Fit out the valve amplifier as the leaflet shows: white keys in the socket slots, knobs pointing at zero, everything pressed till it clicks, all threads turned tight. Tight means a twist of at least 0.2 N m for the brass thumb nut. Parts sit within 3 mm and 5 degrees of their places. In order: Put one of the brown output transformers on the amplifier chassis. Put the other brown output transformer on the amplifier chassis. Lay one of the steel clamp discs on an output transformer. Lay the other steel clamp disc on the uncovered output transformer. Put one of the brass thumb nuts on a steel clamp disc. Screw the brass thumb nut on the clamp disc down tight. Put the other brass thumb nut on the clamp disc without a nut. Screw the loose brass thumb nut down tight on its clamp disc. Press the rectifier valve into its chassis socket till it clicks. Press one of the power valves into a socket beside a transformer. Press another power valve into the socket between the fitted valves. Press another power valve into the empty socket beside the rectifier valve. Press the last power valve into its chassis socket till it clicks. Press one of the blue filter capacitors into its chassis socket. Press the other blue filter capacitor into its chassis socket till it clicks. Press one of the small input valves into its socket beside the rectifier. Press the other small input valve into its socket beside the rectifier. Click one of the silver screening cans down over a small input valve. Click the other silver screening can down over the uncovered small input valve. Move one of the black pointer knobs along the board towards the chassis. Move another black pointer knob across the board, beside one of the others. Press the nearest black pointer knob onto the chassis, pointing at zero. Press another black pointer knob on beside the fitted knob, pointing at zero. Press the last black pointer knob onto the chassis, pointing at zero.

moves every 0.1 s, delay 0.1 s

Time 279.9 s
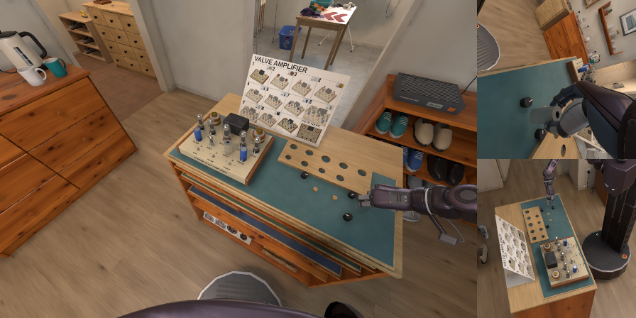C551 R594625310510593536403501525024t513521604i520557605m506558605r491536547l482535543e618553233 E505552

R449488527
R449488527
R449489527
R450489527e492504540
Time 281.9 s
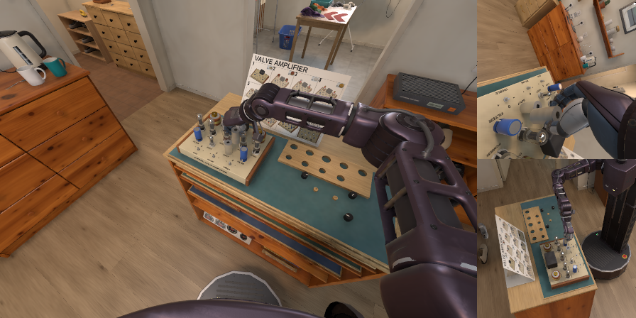C552 R494603365510593535403501526024t513521604i520557605m505557605r491536547l482535543e563556307 E505552

R452496525
R456505523
R470517515e458508501
R485524507
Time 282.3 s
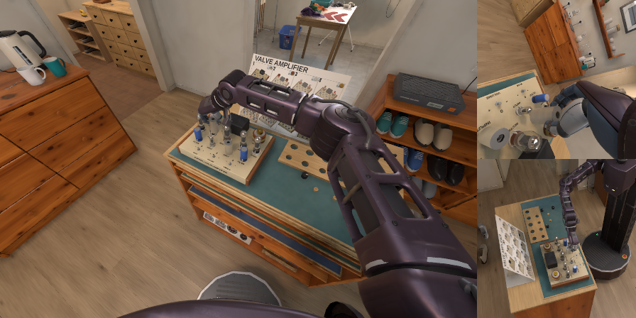C552 R476602375510593535403501525024t513521604i520557605m505557605r491536547l482535543e541558310 E505552

R497518502
R501507500
hold
hold
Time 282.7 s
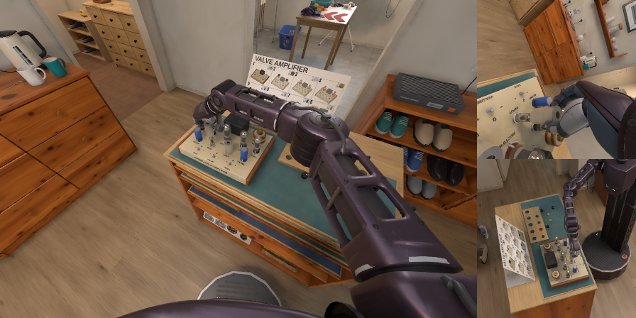C552 R473609376510593536403501526024t513521604i520557605m505557605r491536547l482535543e538560310 E505552

hold
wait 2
R500500498
hold
hold
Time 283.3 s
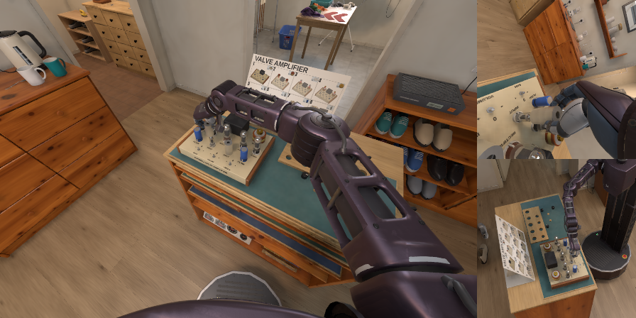C552 R474609376510593536403500525024t513521604i520557605m505557605r491536547l482535543e539560310 E505552

R500499499
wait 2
R500500500499501500500
R500500501497501500500
R500500501496500500500
R500501500496500500500
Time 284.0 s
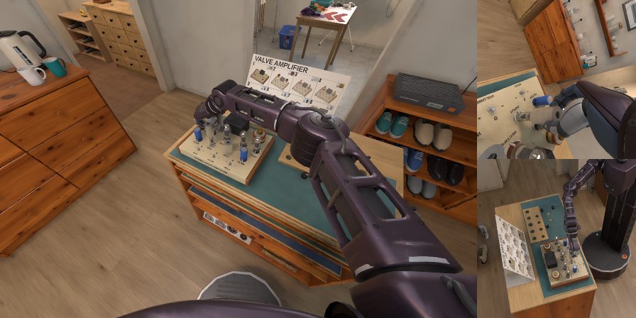C552 R474609376510594533404501526024t513521604i520557605m505557605r491536547l482535543e537561310 E505552

R500504500
R500508499
R500512499
R500515499
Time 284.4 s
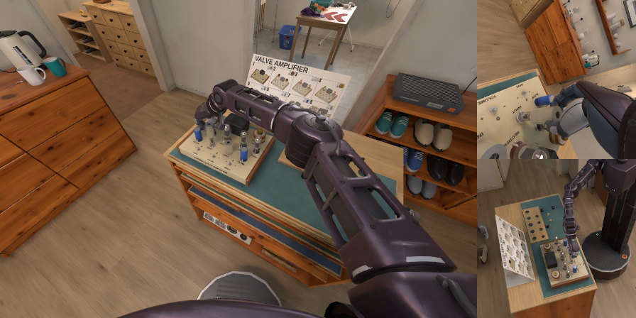C552 R474611377510595531404502526024t513521604i520557605m505557605r491536547l482535543e536562309 E505552

R499519499
R499522499
R500524499
R500521499
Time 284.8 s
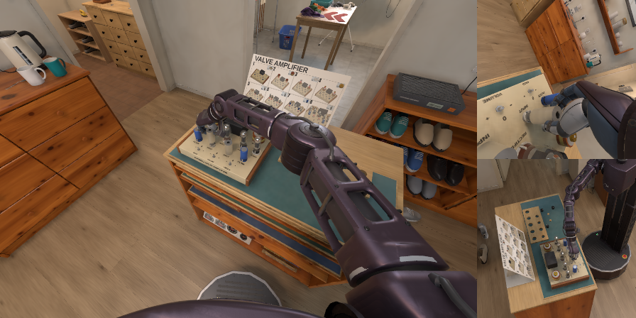C552 R474620377510595531404502526024t513521604i520557605m505557605r491536547l482535543e534568308 E505552

R499513499t501518495m500493498
hold
R500501499
hold
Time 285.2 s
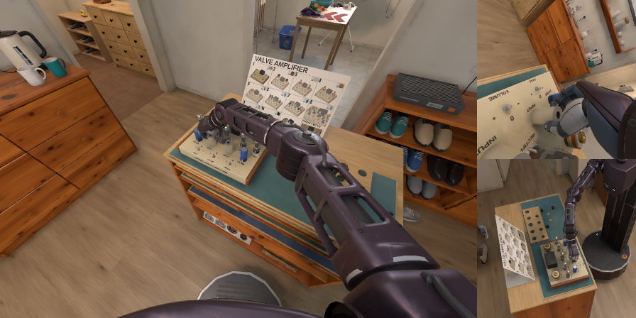C551 R474624377510595531404502526024t512521604i520556605m505557605r491536547l482535543e532570308 E505552

hold
Rt501509498i500495499m500496499
Rt501500500i500499500m500499500
Rt500498500i500502500m500502500
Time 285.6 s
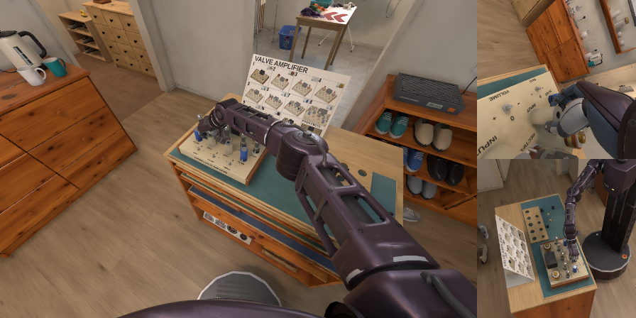C551 R474624377510595531404502526025t512520604i520557605m505557605r491536547l482535543e532570308 E505552

Rt500496500i500505500m500505500
hold
Rm500502500
Rm500501500r500500503l500498502
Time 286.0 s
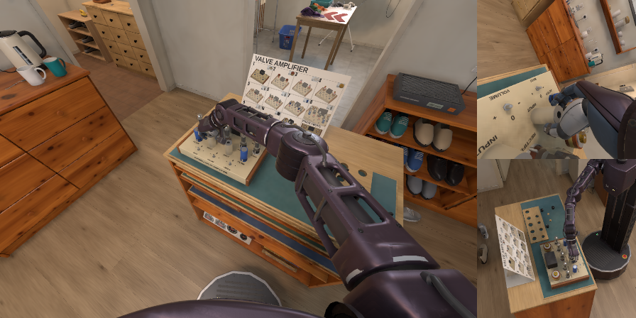C552 R474624377510595531404502526033t512516604i520561605m505562605r491536547l482535543e532570307 E505552

Rt501500500i500501500r500499503l500499502
R500495499r500498506l500498505
R500487499r500500504l501499503
R500483499499502500500r500500503
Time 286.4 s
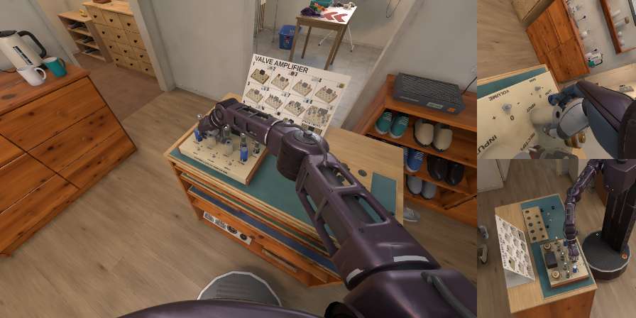C552 R475622377510595531404502526034t512516604i520562605m505562605r492534552l482533547e534569308 E505552

R499487499497504501500r500500502l500500501
R499492500495508502500r500500502l500500501
R500495500494511502500l500500501
R500496500494513503500r500500501l500500501
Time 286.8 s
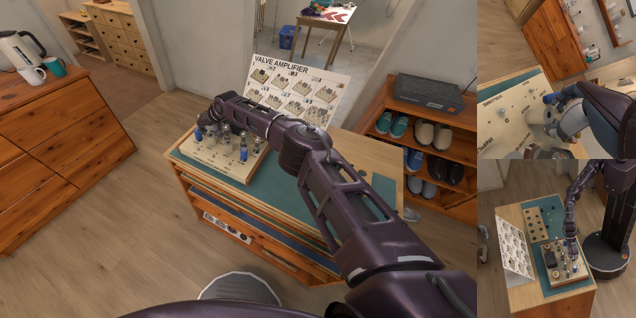C552 R475618377511597524407502536034t513516604i520562605m505562605r492535554l482533548e533566308 E505552

R500496500494513503500l500500501
R501496500494513504500r500499501l500500501
R501497499494513504500l501500501
R501497499494512504500e500496501
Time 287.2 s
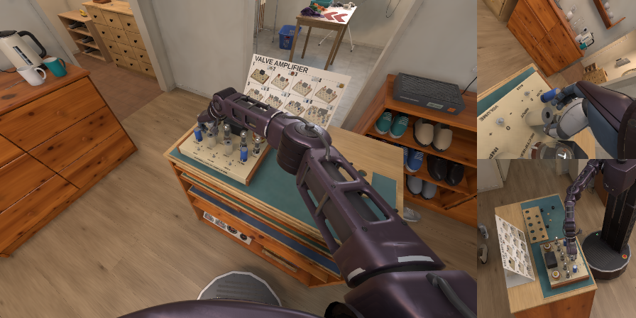C552 R475617377509599513415501553034t513516604i520562605m505562605r492534555l482533549e533565309 E505552

R501497499495510503500
R500498500497507503500
R500499499499504501500
hold
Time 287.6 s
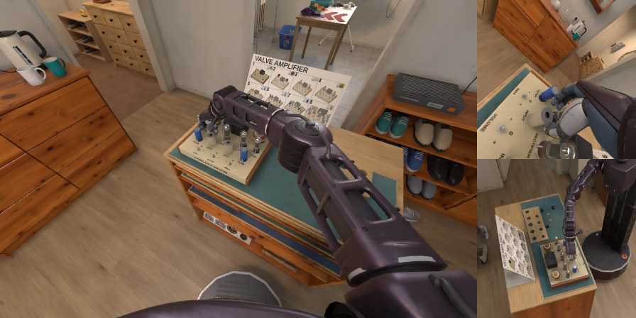C552 R475617377506600508421500562034t513516604i520562605m505562605r492534556l482533550e533564309 E505552

hold
Rt500505500i500496500m501496500
hold
Rt500505500i500495500m500496500
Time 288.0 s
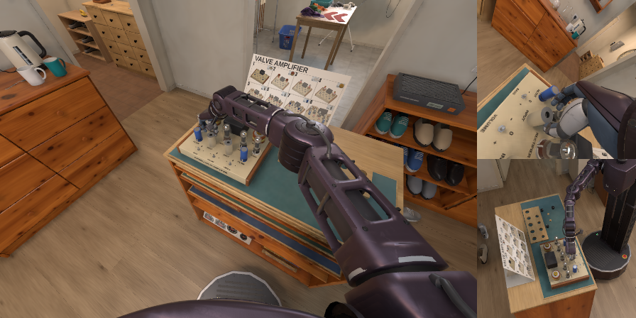C552 R475616377507599508421501562028t513519604i520559605m506559605r492534556l482533550e533564309 E505552

Rt500504500i500496500m500496500
Rt500504500i500496500m500496500
Rt500504500i500496500m500496500
Rt500504500i500495500m500496500
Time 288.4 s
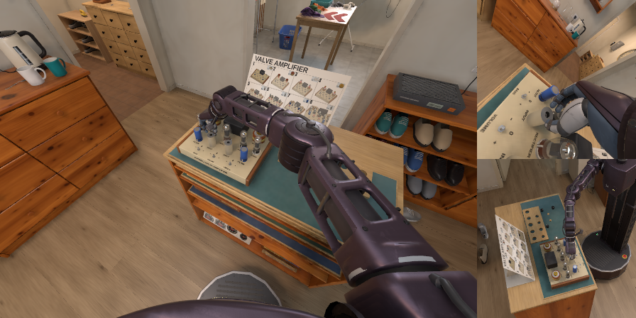C552 R475616377507599508421501562018t513524604i520555605m505555605r492534556l482533550e533564309 E505552

Rt500504500i500495500m500496500
Rt500504500i500495500m500496500
Rt500504500i500495500m500495500
Rt500504500i500495500m500495500
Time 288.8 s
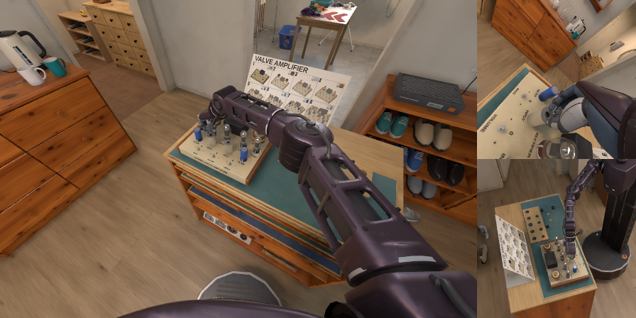C552 R475616377507599508421501562008t513529604i520549605m505550605r492534556l482533550e533564309 E505552

Rt500504500i500495500m500495500
Rt500504500i500495500m500495500
Rt500504500m500495500
R499503499t500505500
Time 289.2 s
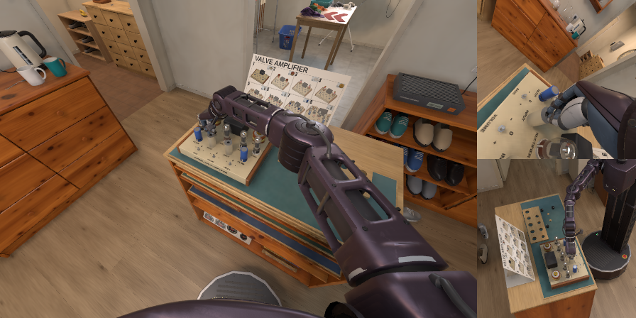C552 R475616377507599508421501562000t513533605i520543606m505544605r492534556l482533550e533564309 E505552

R500508499t500504499i499497499m500498499
R500512499t501511496i498494498m499495498r500500498l500500499
R500514499t501512495m499494497l500500498
R500513499t501509497m499496498r500500497
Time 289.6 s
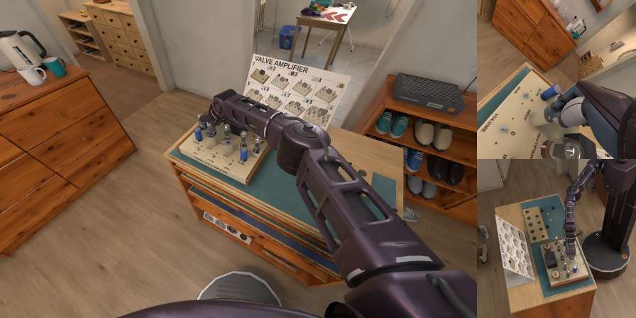C551 R475619377506599508421500562000t513535604i520541605m505541605r492534554l482533549e532566309 E505552

R501513500t502517493i498492497m499493496l501500498
Rt503522490i497490495m499491495r500500498l501500498
Rr500500498
R500512501t502518492i497492496m500494496r500500498l500500498
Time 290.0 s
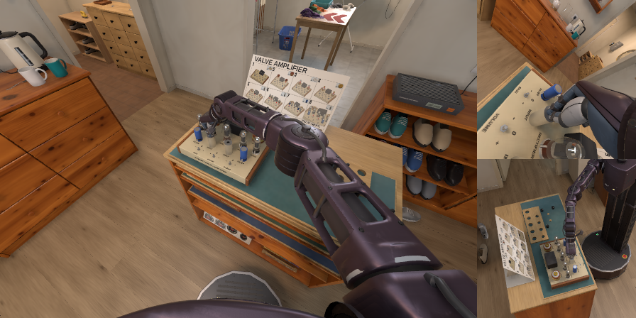C551 R475620378506599508421499562000t513538604i520540605m506539604r492533552l483533546e531566309 E505552

Rt501515493i498494497m498495497r500500498l500500498
Rt502517492i497493497r500500498
R501511500t502519491i497491496m499493496r500501498l500501499
R501505500t503518491i497492496m500494496l500501499
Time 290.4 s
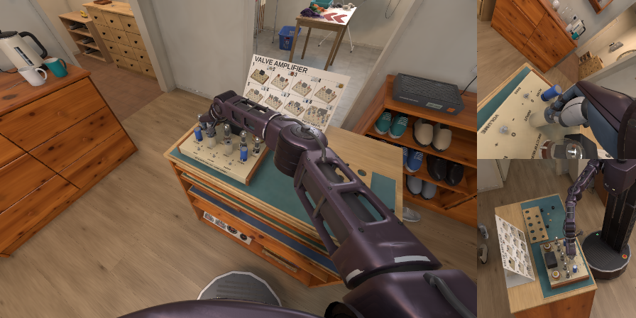C551 R475620378506599508421499562000t512538604i520540605m504539603r492533549l482533545e531566309 E505552

R501498501t503517492m500494497
R501492500i497493497r500501499l500501499
R500487499t502516493m500495497
R500489498t502506497i499499499m501501499r500500501l500500501
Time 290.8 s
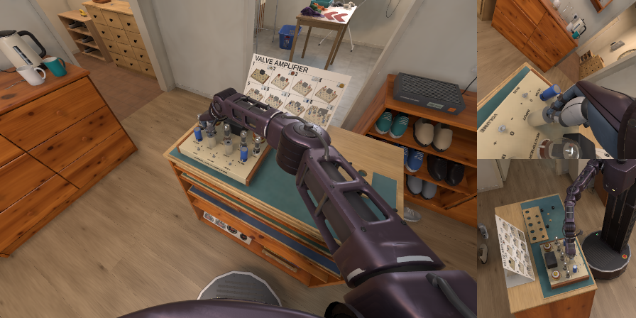C552 R475617377507599508421501562000t513540603i520542605m504538603r492535548l482535543e533564308 E505552

Rt500487501i501513501m501515502r500500503l500499503
Rt499475501i500519500m500523502r500499503l500499505
Rt499474502i500519500m501523502r500499506l500499504
Ri499514499m500515500l500499503
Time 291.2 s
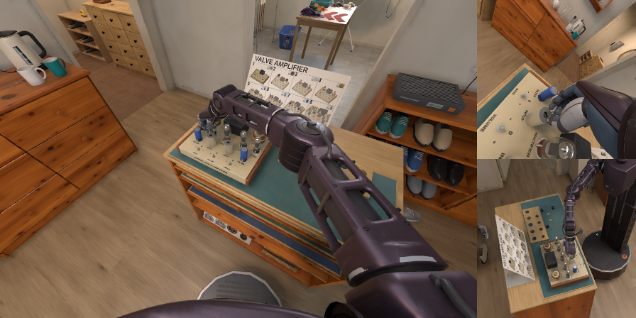C552 R475616377507599508421501562026t513520604i521559606m506559605r492534552l482533548e533564309 E505552

Rm500507500l501499502
Rl500500501
Ri500501500l500500501
hold
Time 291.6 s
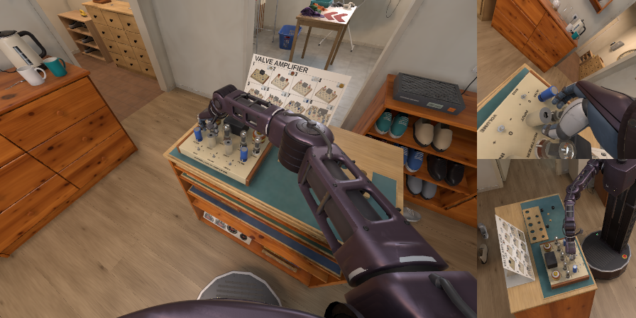C552 R475616377507599508421501562041t513513605i520566605m506566605r492533555l482533550e533564309 E505552

R499500499
R498501498503500498500
R497503498507500495500e503495501
R498505498509500493500
R497506498510500493500
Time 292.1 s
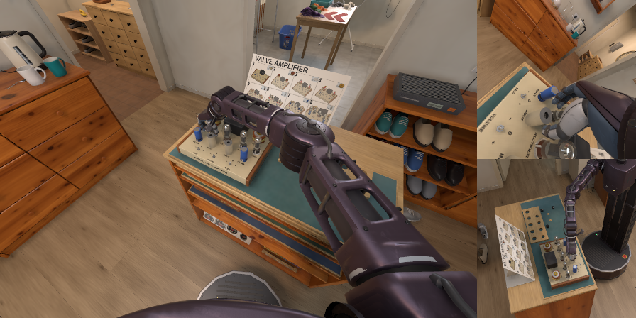C552 R475617377511598514421500562041t513513605i520566605m506566605r492533556l482533550e534562309 E505552

R497507498509500493500e499505499
R498508499507500494500e497509498
R499512499e496514497
R499514499502500499500e498514496
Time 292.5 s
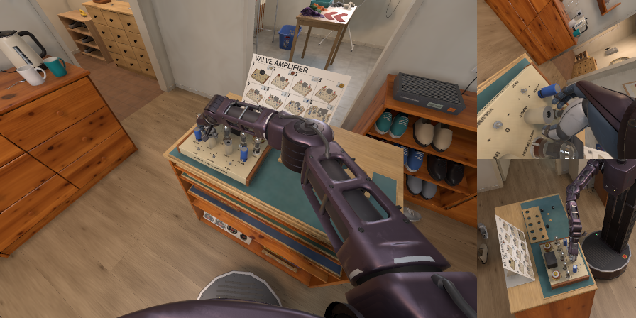C552 R475620377520595524421501562041t513513605i520566605m506566605r492533556l482533550e533565309 E505552

R499511499e498511497
R500504499
hold
Rt500506500i500495500m500495500
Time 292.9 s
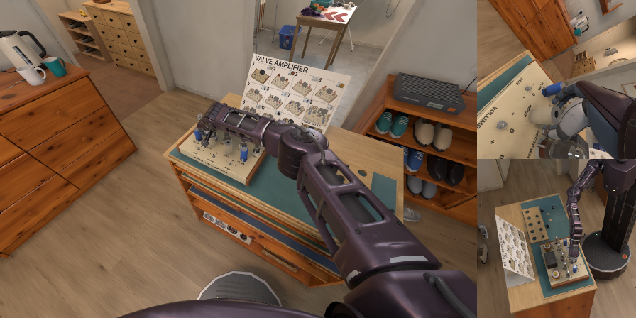C552 R475623377520595525421500562041t513513605i520566605m506566605r492533556l482533550e533568308 E505552

hold
Ri500495500m500495500
Rt500505500i500495500m500495500
Rt500505500i500496500m500495500
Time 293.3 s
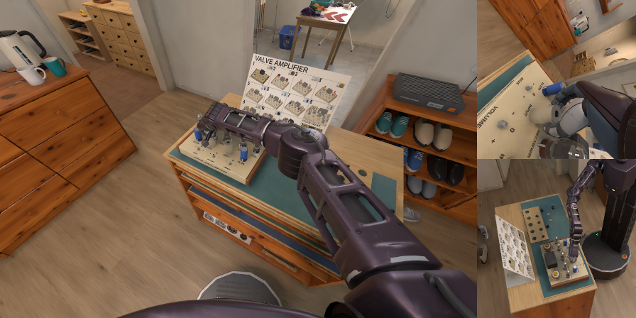C552 R475623377520595525421500562030t513518605i520560605m506560605r492533556l482533550e533568308 E505552

Rt500505500i500495500m500495500
Rt500502500i500499500m500499500
Rt500509498i499496499m500497498r500500499l500500499
Rt501516495i499493498m499494497r500500497l501500498
Rt502519494i499491498m499491497
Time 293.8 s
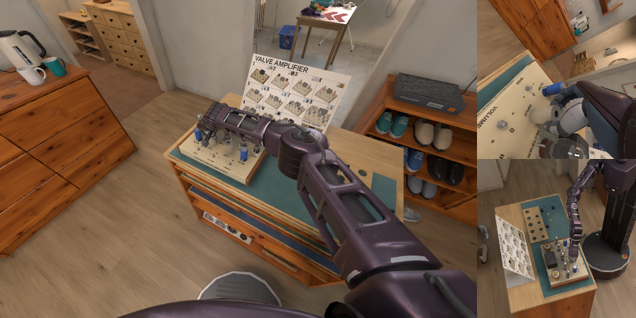C552 R475623377520595525421500562025t513521605i520558605m505557605r492533554l482533549e533568308 E505552

Rl501501498
R499497499i499490497m500491497r500500498l501500498
R499496499t501518495r500500498
R499496499r500500498l500500498
hold
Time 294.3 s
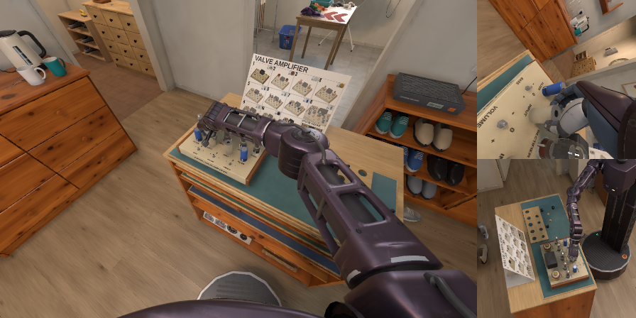C552 R475623377520595525421500562024t513521605i520558605m505557605r492533551l483533547e533568308 E505552

Rt501519494r500500498l500500498
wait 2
Rt500510498i499495499m500496499
R499498499t499500500i500499500m500499500r500500501l500500501
Rt500498500i500502500m500502500
Rt500496500i500504500m500504500
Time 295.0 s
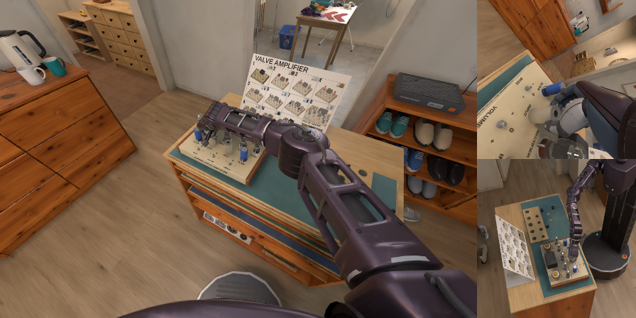C552 R475623377520595525421500562026t513519605i520558605m505557606r492533550l482533545e533568308 E505552

Rt500493500i500509500m500509500r500500501l500500501
Rt500493499i500506500r500500503l500500501
R500501499t500496500m500504500l500500501
Rr499500503l500500501
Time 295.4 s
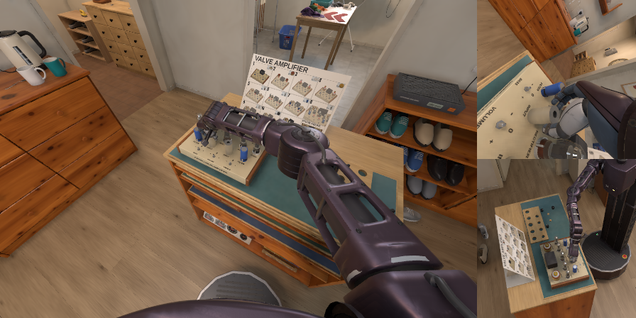C552 R474623377520595525421500562040t513513605i521566605m505565606r492533552l482533546e533568308 E505552

Rt500501500r499501503l500500501
R500501498r500500501l500500501
Rr500500501l500500501
Rr500500501l500500501
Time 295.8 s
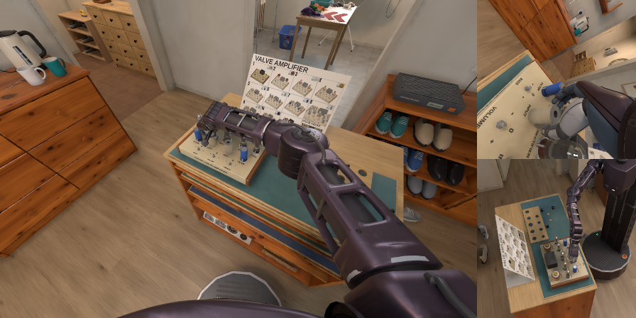C552 R475623377520595525421500562040t513513605i520566605m505565606r492533555l482533547e533568308 E505552

Rl500500501
Rl500500501
Rl500500501
R499491499l500500502
R500478499
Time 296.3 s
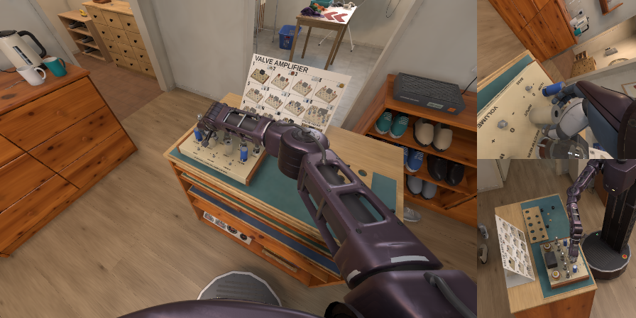C552 R475622377520595525421500562040t513513605i520566605m505565606r492533556l482533549e533567308 E505552

R508468496499499501500t500503500i499498500m500498499
R521466492498499501500t500509499i499496500m500495499r500500498l501500499
R536474488497498502500t500504500i499498500m500498500r500501500l501500500
R547485484496498503500t499499500e556491498
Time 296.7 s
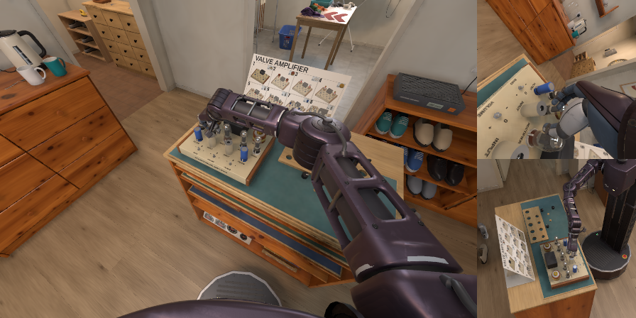C552 R482610374518595524421500561031t513519604i520563605m505562605r492534555l482533550e546561310 E505552

R552496482495498503500i500501500m500502500r500500501
R553499482495498503500m500501500
R553501482495497503500
R553500482495497503500
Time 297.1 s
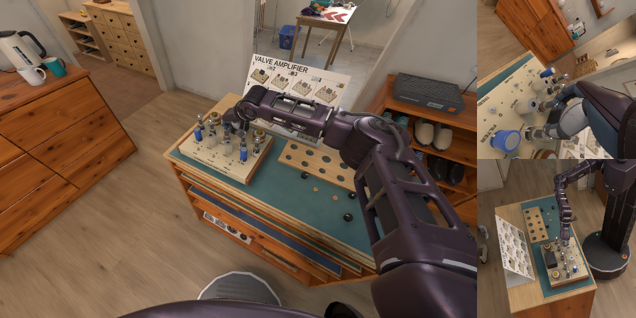C552 R503609367513597519419500558036t512515604i520564605m505564605r492534556l482533550e569561305 E505552

R553500481495498503500
R553500481495498503500e545498475
R553500482495498503500e541496474
R553500482495498503500
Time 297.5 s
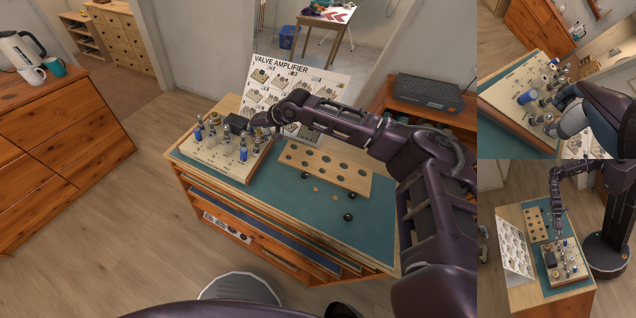C551 R525609360508599513417500556036t512515604i520564605m505564605r492534556l482533550e587561295 E505552

R553500482495497503500
R552501482494497502500
R552501482494498502500
R553501482495498503500
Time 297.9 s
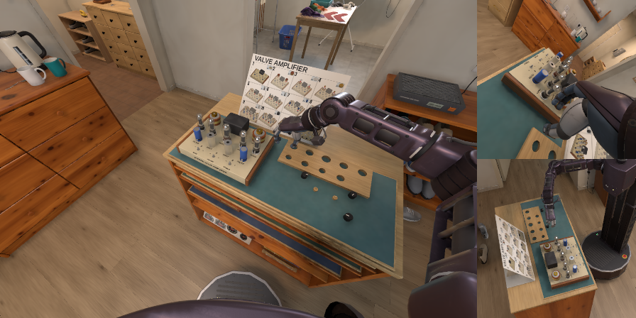C551 R546609352504600506415500553036t512515604i520564605m505564605r492534556l482533550e599561283 E505552

R550507483496498503500
R544520485496498502500
R531534489496499501500e506510488
R516545494
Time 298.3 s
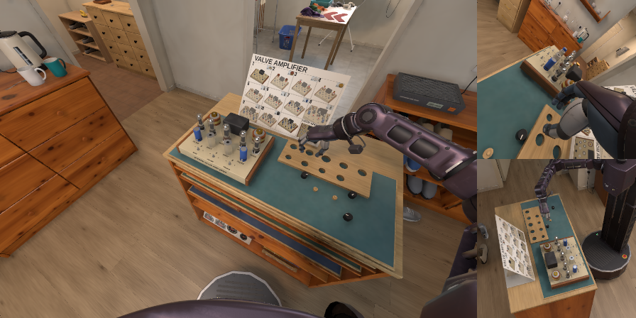C551 R564617347500600501414500550036t512515604i520564605m505564605r492534556l482533550e605564275 E505552

R506547498
R501540499
R499526499
hold
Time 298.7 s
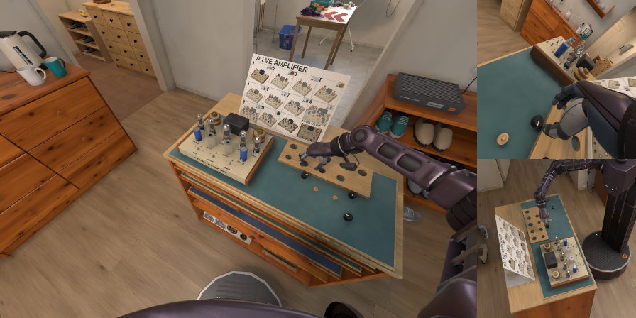C551 R566633346500600500414500550036t512515604i520564605m505564605r492534556l482533550e603571275 E505552

R499503499
hold
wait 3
R498498500
R497497500
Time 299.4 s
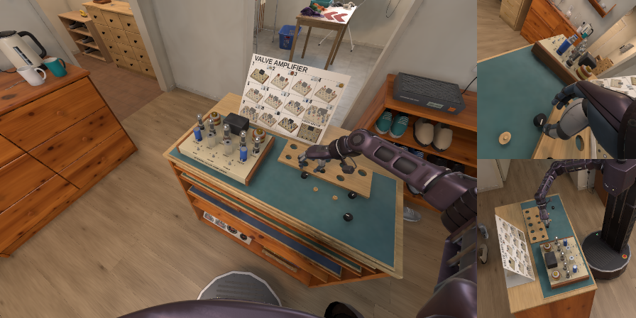C551 R566634346501600500414500551036t512515604i520564605m505564605r492534556l482533550e603571275 E505552

hold
hold
hold
R501513499t501504500i500499500m500499500
